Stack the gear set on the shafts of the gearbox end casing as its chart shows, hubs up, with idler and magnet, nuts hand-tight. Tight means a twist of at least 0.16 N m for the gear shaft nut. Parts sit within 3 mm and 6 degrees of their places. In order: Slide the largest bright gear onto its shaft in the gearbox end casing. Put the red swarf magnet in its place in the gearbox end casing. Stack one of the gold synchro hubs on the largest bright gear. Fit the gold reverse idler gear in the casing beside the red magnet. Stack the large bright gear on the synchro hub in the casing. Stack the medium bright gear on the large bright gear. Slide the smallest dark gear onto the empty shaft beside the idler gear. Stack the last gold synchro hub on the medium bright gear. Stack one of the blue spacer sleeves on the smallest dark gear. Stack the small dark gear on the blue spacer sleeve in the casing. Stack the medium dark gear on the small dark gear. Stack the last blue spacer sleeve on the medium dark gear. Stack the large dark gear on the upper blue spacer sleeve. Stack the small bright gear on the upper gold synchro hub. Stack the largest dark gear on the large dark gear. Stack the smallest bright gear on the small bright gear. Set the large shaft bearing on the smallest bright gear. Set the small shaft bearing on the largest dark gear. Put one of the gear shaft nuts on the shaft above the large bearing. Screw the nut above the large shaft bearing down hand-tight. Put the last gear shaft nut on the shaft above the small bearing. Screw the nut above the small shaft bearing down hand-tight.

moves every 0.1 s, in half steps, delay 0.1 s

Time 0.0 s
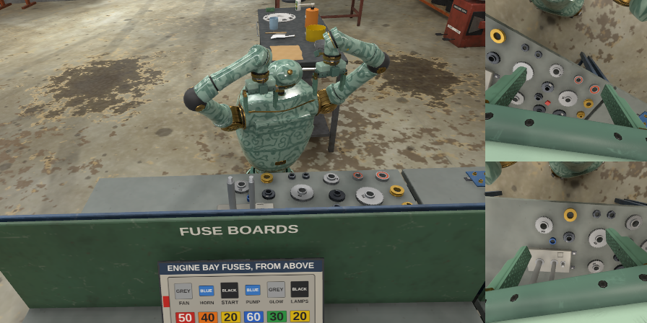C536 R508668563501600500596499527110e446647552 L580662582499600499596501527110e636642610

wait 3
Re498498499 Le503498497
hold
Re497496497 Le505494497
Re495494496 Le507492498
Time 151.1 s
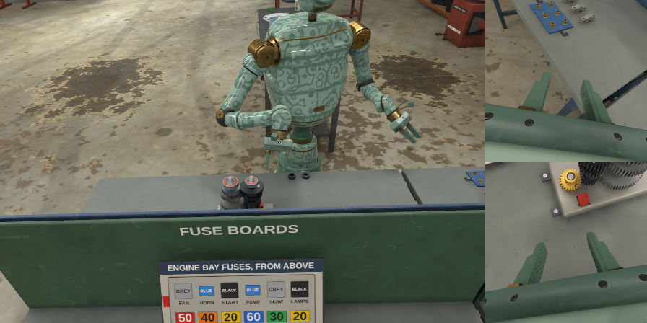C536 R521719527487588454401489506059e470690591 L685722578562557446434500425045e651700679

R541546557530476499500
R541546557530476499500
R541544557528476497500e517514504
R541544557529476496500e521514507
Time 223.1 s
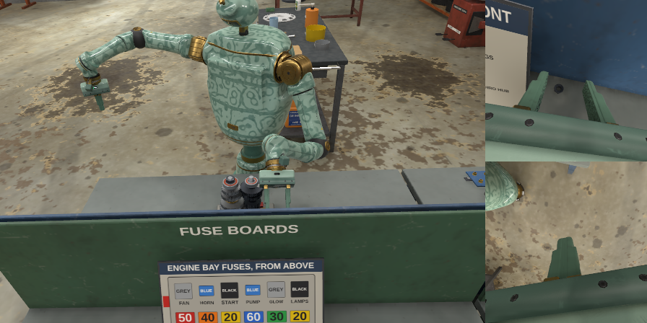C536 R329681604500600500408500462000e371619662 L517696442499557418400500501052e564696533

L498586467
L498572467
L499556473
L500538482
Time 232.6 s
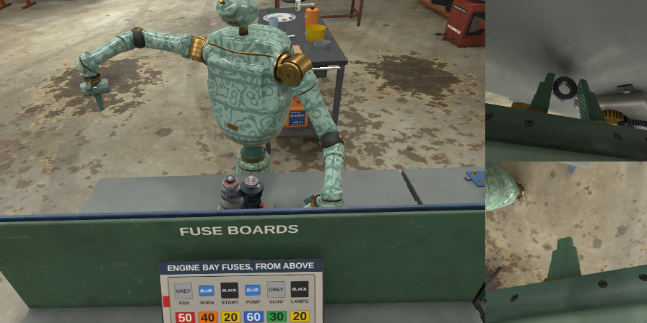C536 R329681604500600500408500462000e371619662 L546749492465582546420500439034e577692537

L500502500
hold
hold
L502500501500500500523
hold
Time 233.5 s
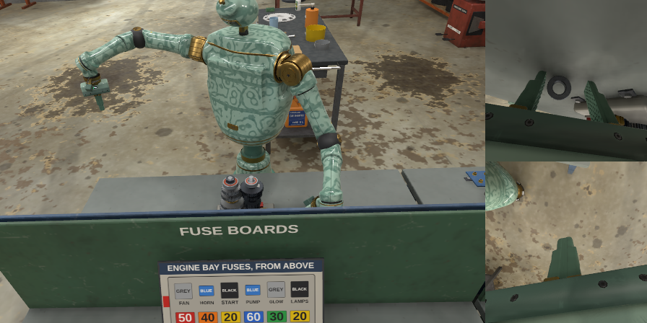C536 R329681604500600500408500462000e371619662 L545750492465582546420500439057e575693538

L500452500
L502444501
L502446501
L502458501
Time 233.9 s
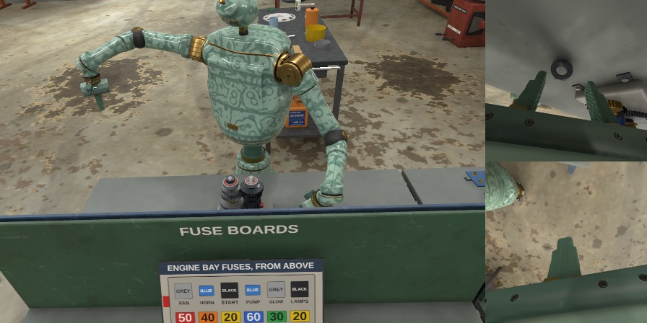C536 R329681604500600500408500462000e371619662 L545741492466582545420500439057e582689537

L500472500
hold
hold
hold
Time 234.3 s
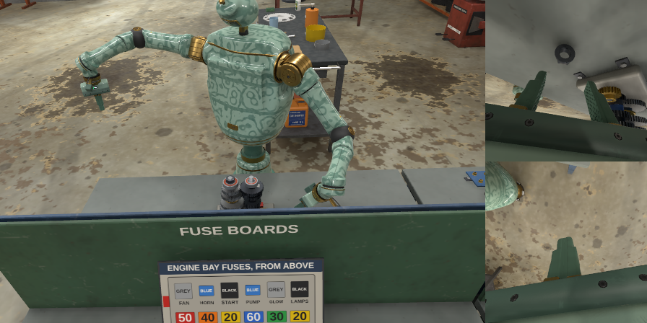C536 R329681604500600500408500462000e371619662 L545735492466582545420500439057e586685536

hold
B500499505
B501499516
B501499527
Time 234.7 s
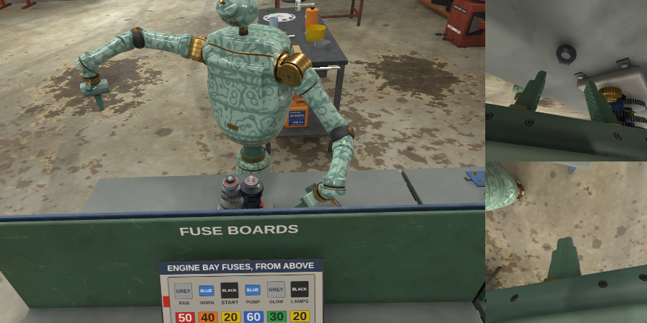C536 R329681602500600500408500461000e370619661 L547735493465582545421500438057e587686537

L501500498 B501498537
B501497546
B501496555
B502496562
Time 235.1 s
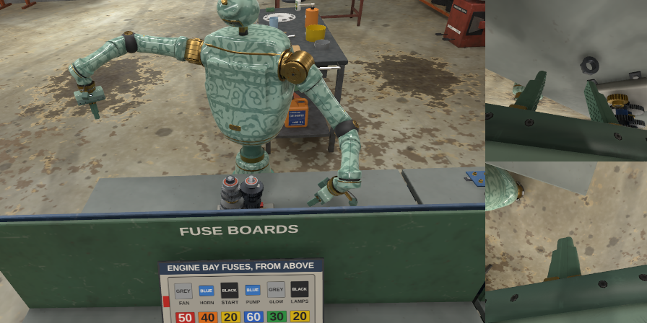C536 R331681577500600500415500448000e362619641 L562735502459582539431500427057e596685552

B502496568
B502496572
B503495577
B503495577
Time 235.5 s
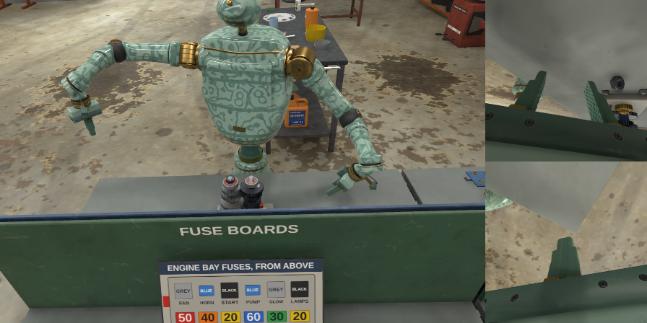C536 R340681541500600500429500430000e357619610 L582735518451582529449500414057e604685574

B502495577
B502495575
B502496570
B502496566
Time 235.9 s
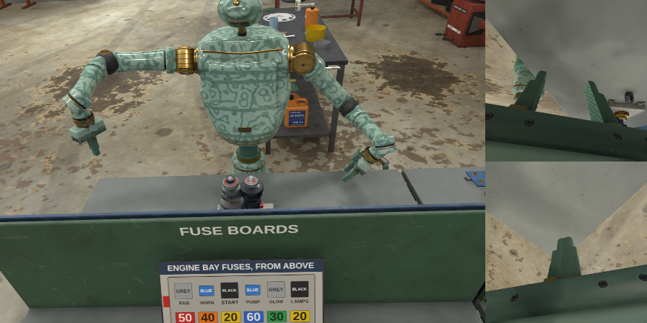C536 R355681510500600500444500417000e357619585 L597735537446582518468500405057e607685594

B502497559
B502497551
B501497543
B500498532
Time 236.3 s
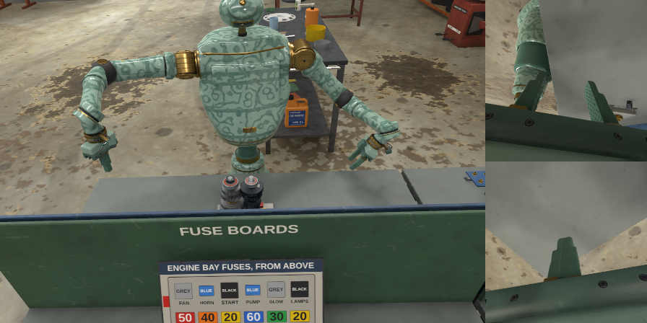C536 R373681487500600500459500409000e363619560 L607735556444582509484500401057e606685614

B500499521
B501499510
hold
hold
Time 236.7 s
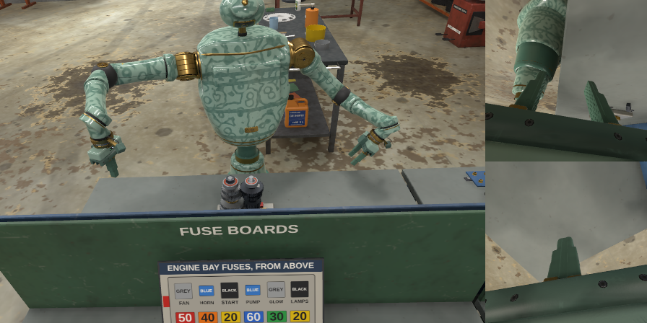C536 R379681481500600500465500407000e366619550 L609735562443582506490500401057e605685622

hold
hold
hold
hold
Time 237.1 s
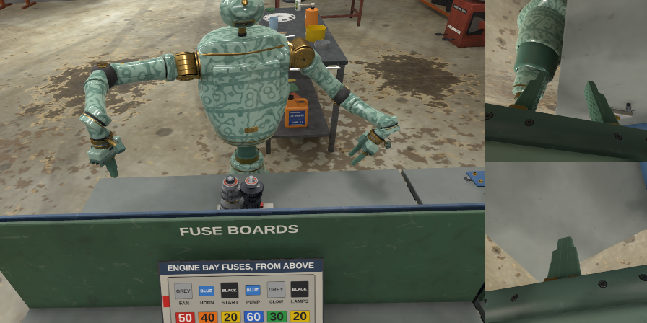C536 R379681481500600500464500407000e366619550 L609735562443582506490500401057e605685622

R526500503500490503540
R556500510501478508540
R582500513501468511540
R598502513500462510513
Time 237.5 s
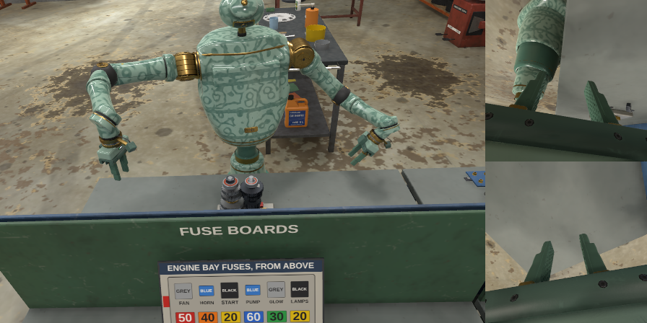C536 R387681482496600500475499403049e366618549 L609735562443582506490500401057e605685622

R601504513498458512500
R604504513495458512500
R606504512495460512500
R605504514494460511500e542476455
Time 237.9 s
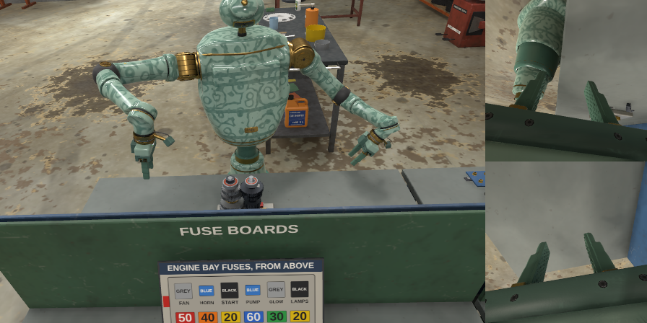C536 R410682484487599495507496400052e371615543 L609735562443582506490500401057e605685622

R606506512492458509500e549476453
R605508511492458509500
R603508510492460509500
R605506511490460510500
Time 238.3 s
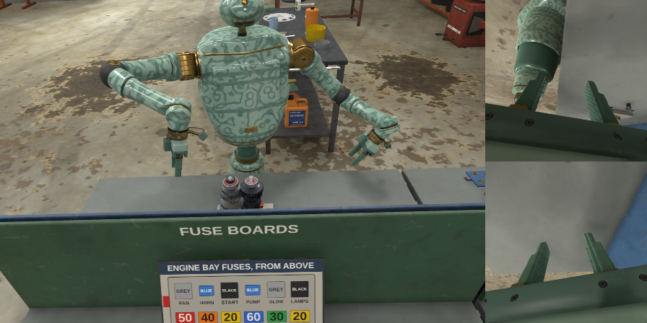C536 R436683487482597483542492409052e386610529 L609735562443582506490500401057e605685622

R606506512490460510500
R605506511490460510500
R608506511491460508500
R608506511491458508500
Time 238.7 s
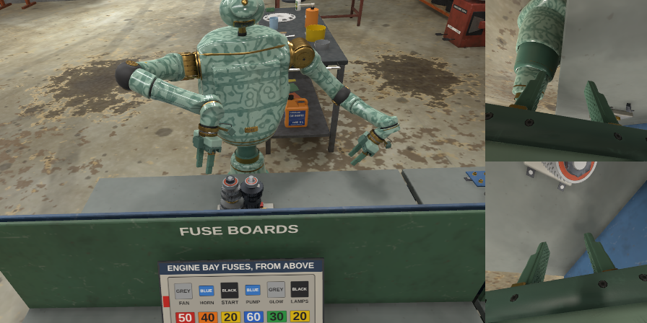C536 R457684488481594471565490425052e400608521 L609735562443582506490500401057e605685622

R605506511490460510500
R608506511490460510500
R608506511490458510500
R608508511490458510500
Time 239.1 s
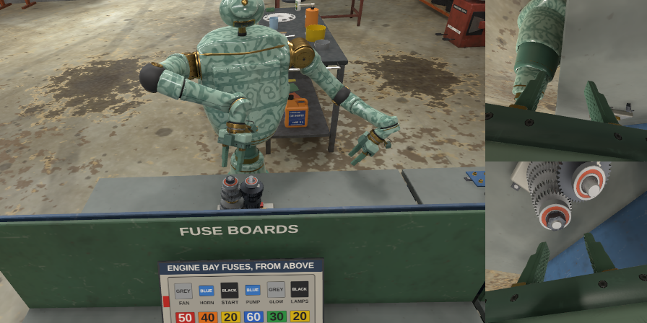C536 R481686491484590459586492449052e421607514 L609735562443582506490500401057e605685622

R606512510491458508500
R608520511489456507500
R602532509488456505500
R599542509486454504500
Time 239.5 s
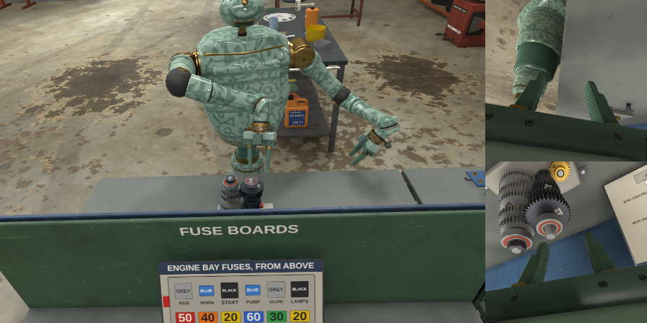C536 R505690493493585448598496480052e442612512 L609735562443582506490500401057e605685622

R592554508486454501500
R583566506484454500500
R573576506484454497500
R566584505485454496500
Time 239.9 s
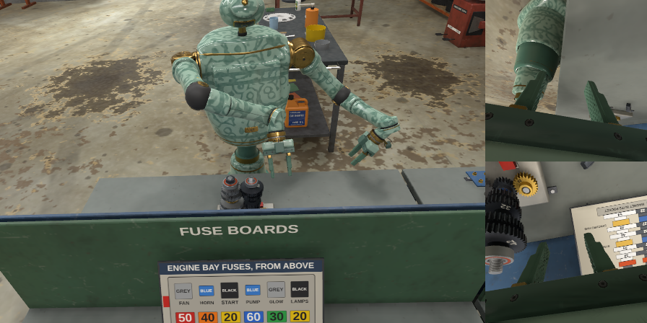C536 R525703494511580440599498515052e456625513 L609735562443582506490500401057e605685622

R560588505487456494500
R553588505488458493500
R549586504488460493500
R543576504488464495500e506572521
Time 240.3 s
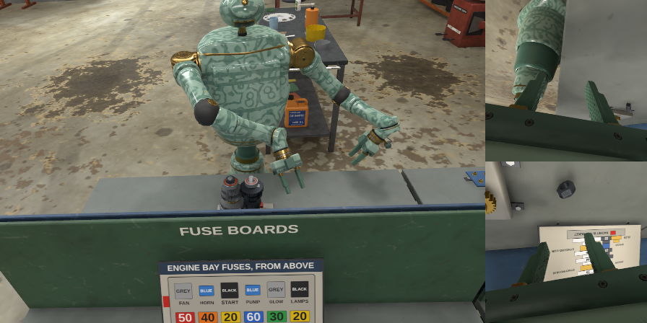C536 R539725496535572441587498550052e461646517 L609735562443582506490500401057e605685622

R533558504490472497500e502560520
R520542501493482496500e497546516
R508524499497490497500e494526508
hold
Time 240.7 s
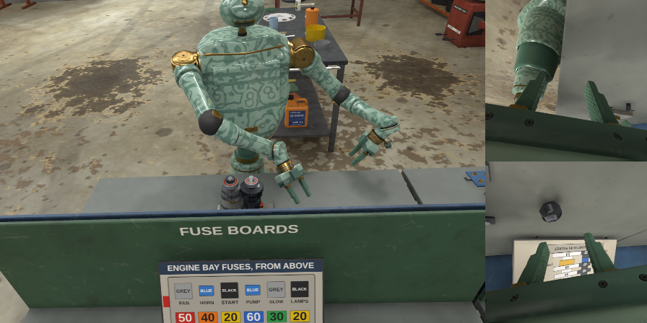C536 R545735497545569443579499562052e462655521 L609735562443582506490500401057e605685622

hold
hold
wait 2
R497500497
hold
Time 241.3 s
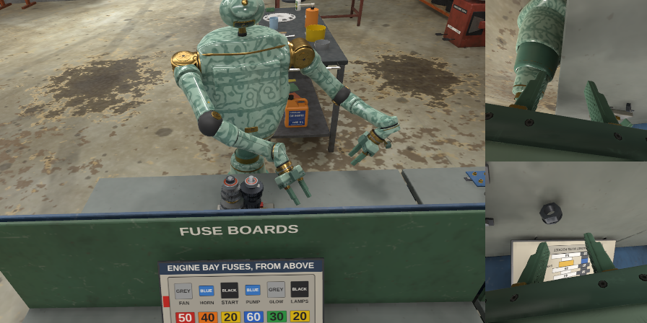C536 R545735497546569444578499563052e462656521 L609735562443582506490500401057e605685622

R498500499
hold
hold
R491516495497500503500
R483536489496498505500e492530509
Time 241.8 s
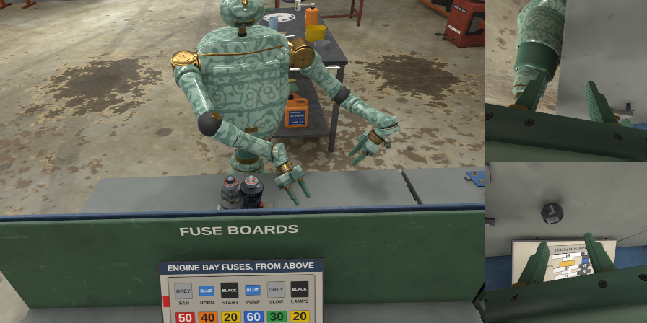C536 R545736496546569444578499562052e461656521 L609735562443582506490500401057e605685622

R485548490496498505500e489544517
R491550495
R496544499
R499532502
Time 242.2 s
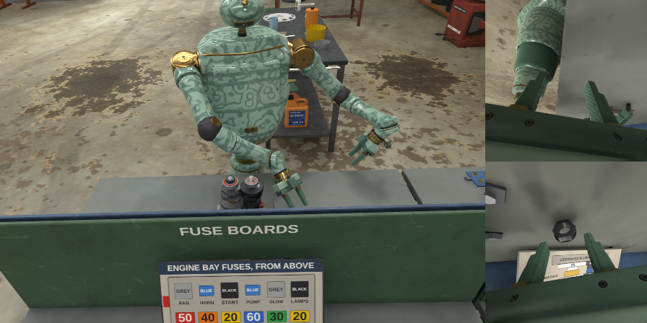C536 R542747494544569442577503563052e461666525 L609735562443582506490500401057e605686622

R499516502
hold
R500500500
hold
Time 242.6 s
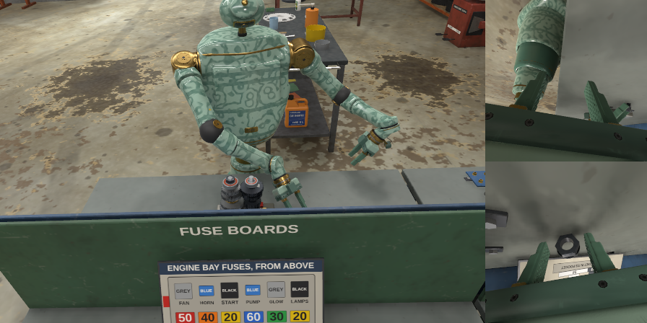C536 R541750494544569442577503563052e461668526 L609735562443582506490500401057e605685622

R500500503500500500460
R500500503500500500460
R500498500500500500460
R500498500500500500490
R500494500500500500490
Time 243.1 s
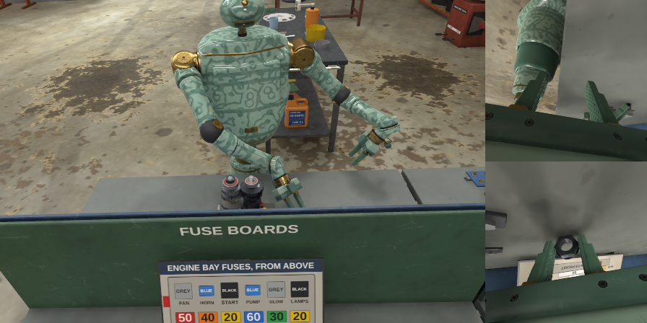C536 R542750495544569442577504563034e461668527 L609735562443582506490500401057e605685622

R499472502500500500490
R497444500500498500500
R489420501504488508500
R482406503507474516500
